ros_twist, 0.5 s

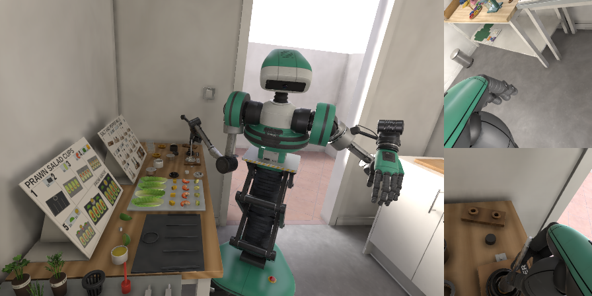R -146 -559 886, -4 -38 -92, -99 12 -1, 0, tips 15 41 125, 16 58 125, 6 44 66, -10 41 59, -21 41 53. L 371 386 1064, 0 0 -100, -100 0 0, 96, tips 15 12 123, 21 -106 124, 4 -106 125, -13 -107 122, -28 -104 102. Base. Camera 1182 157 1397, -88 -33 -33, -38 92 10

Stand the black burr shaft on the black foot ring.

right_twist: {linear: {x: 0.001, y: -0.005, z: 0.010}, angular: {x: -0.04, y: -0.04, z: 0.00}}
right_gripper: {position: 0.000}
right_thumb: {thumb_x: 0.000, thumb_y: 0.000, thumb_z: 0.000}
right_index: {index_x: 0.000, index_y: 0.000, index_z: 0.000}
right_middle: {middle_x: 0.000, middle_y: 0.000, middle_z: 0.000}
right_ring: {ring_x: 0.000, ring_y: 0.000, ring_z: 0.000}
right_little: {little_x: 0.000, little_y: 0.000, little_z: 0.000}
left_twist: {linear: {x: 0.000, y: 0.000, z: 0.000}, angular: {x: 0.00, y: 0.00, z: 0.00}}
left_gripper: {position: 0.096}
left_thumb: {thumb_x: 0.000, thumb_y: 0.000, thumb_z: 0.000}
left_index: {index_x: 0.000, index_y: 0.000, index_z: 0.000}
left_middle: {middle_x: 0.000, middle_y: 0.000, middle_z: 0.000}
left_ring: {ring_x: 0.000, ring_y: 0.000, ring_z: 0.000}
left_little: {little_x: 0.000, little_y: 0.000, little_z: 0.000}
cmd_vel: {linear: {x: 0.000, y: 0.000}, angular: {z: 0.000}}
